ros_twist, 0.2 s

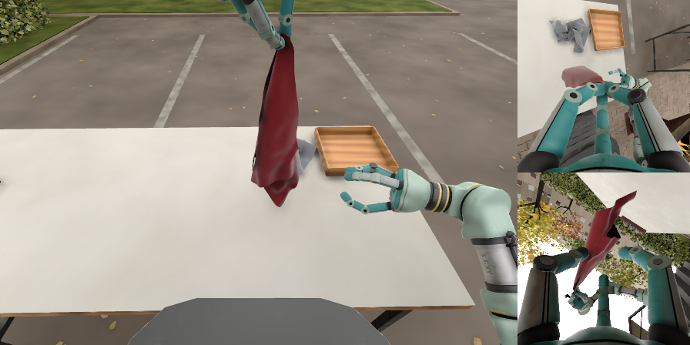R 479 -206 995, 35 93 -9, -94 35 0, 51, tips 0 -34 147, 29 17 147, -29 17 147. L 517 -30 1284, 33 -47 -82, 32 -76 57, 0, tips 0 9 148, 4 -2 146, -5 -6 148. Base. Head 0 45. Camera 107 -1 1397, 71 0 -71, 0 -100 0

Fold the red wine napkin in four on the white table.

right_twist: {linear: {x: -0.006, y: 0.010, z: -0.001}, angular: {x: -0.02, y: 0.00, z: -0.05}}
right_gripper: {position: 0.052}
right_thumb: {thumb_x: 0.000, thumb_y: 0.000, thumb_z: 0.000}
right_index: {index_x: 0.000, index_y: 0.000, index_z: 0.000}
right_middle: {middle_x: 0.000, middle_y: 0.000, middle_z: 0.000}
left_twist: {linear: {x: 0.001, y: 0.008, z: 0.000}, angular: {x: 0.00, y: 0.02, z: 0.40}}
left_gripper: {position: 0.012}
left_thumb: {thumb_x: 0.000, thumb_y: 0.000, thumb_z: 0.000}
left_index: {index_x: 0.000, index_y: 0.000, index_z: 0.000}
left_middle: {middle_x: 0.000, middle_y: 0.000, middle_z: 0.000}
cmd_vel: {linear: {x: 0.000, y: 0.000}, angular: {z: 0.00}}
head: {pan: 0.00, tilt: 0.00}
